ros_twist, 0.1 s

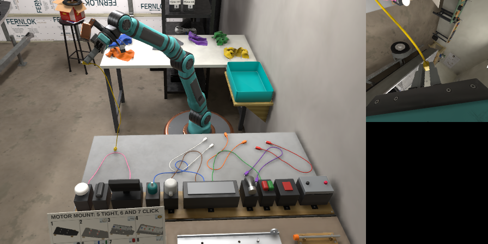R 729 -492 597, 70 -51 -50, 71 36 61, 13. Camera 1807 1 1209, -76 -6 -65, -9 100 1

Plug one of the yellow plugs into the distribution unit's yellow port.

twist: {linear: {x: 0.004, y: 0.001, z: 0.054}, angular: {x: 0.00, y: -0.06, z: 0.06}}
gripper: {position: 0.000}
